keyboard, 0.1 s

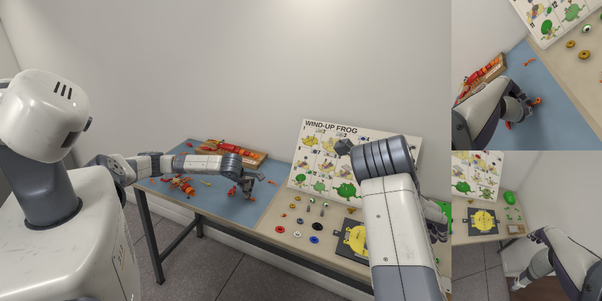R 314 396 364, 0 100 0, 96 0 29, 96, tips 15 -12 123, 21 106 124, 4 106 125, -13 107 122, -28 104 102. L 66 663 838, 0 100 0, -48 0 -87, 0, tips 15 -37 124, 16 -54 126, 6 -44 72, -10 -40 64, -21 -39 58. Base. Camera 685, -2 48 88, 100 3 0

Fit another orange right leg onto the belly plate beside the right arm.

L> r2 middle 0 0 -2 ring 0 0 -2
